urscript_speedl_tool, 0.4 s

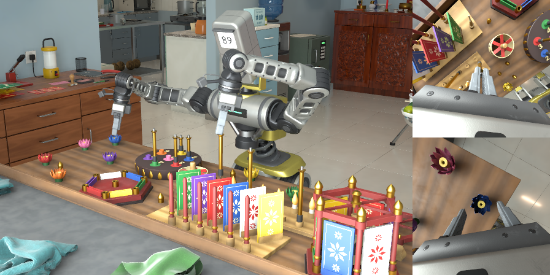R -374 613 2179, -21 98 0, 0 0 100, 70. L 37 445 1576, -21 98 -1, 0 1 100, 6. Base. Camera 680, 0 29 96, 100 1 0

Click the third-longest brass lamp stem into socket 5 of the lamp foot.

speedl(in_tool([0.000, 0.000, 0.000, 0.00, 0.00, 0.00]), a=5) # right
rq_move(93) # right
speedl(in_tool([0.087, 0.176, -0.133, 0.00, 0.00, 0.00]), a=5) # left
rq_move(254) # left
set_base([0.000, 0.000, 0.000])
